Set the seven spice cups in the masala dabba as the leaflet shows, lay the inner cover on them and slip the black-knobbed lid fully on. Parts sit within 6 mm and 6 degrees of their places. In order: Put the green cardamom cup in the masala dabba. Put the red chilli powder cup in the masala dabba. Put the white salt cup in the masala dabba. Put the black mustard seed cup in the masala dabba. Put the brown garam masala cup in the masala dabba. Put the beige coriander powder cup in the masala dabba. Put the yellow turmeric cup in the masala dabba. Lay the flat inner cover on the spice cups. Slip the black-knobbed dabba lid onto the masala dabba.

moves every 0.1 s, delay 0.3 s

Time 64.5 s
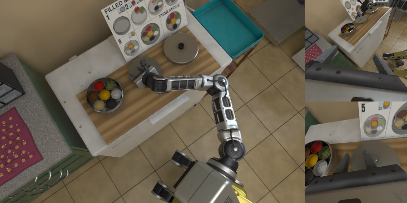C574 R477739359446564555571499571042e572727335 L453689207505552585585543469110e458723126

R506502504
hold
hold
hold
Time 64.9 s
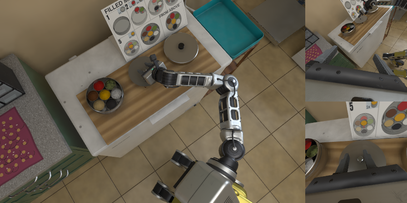C574 R485741364444564553569500573042e584728335 L453689207505552585585543469110e458723126

R503508502
R505515504
R505517504
R502514501
R501510500e504498500
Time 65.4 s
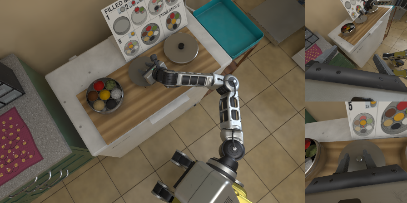C574 R486742365444564553569500573042e585729335 L453689206505552585585543469110e458723126

R500505500e502497500
R500501500500499501500
R500501500500499500460
R500500500500500500460
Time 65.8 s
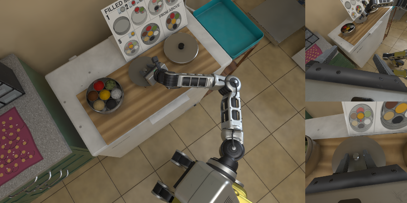C574 R487749366444564553569499573042e588730335 L453689207504552585585543469110e458724126

R499500500500500500460
R500500500
hold
hold
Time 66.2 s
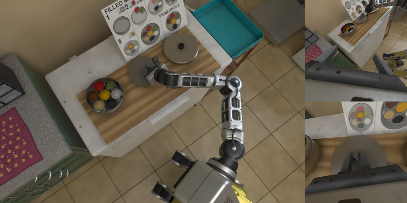C574 R487749366444564553568500573024e589730335 L453689207505552585585543469110e458724126

R500491499500499500500
R498481498500498500500
R489469491500495500500
R479464483500493500500
R468472474500493500500
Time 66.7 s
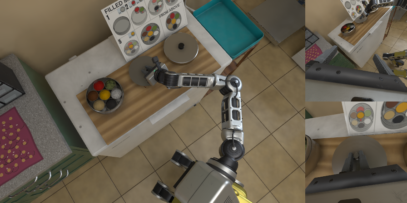C574 R487748366444564552568500573019e589729335 L453689207505552585585543469110e458724126

R461485468500494500500
R457494465500494500500
R457498465500494501500
R458500465501494501500
